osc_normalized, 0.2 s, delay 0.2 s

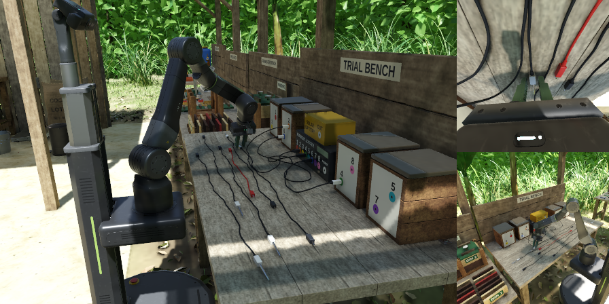R 465 329 25, -7 42 -91, -98 -18 0, 23. Base. Camera 152 -1291 512, 15 94 -30, 99 -17 -3

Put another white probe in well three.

[0.000, 0.000, 0.000, 0.000, 0.000, 0.000, 1.00, 0.000, 0.000, 0.000]
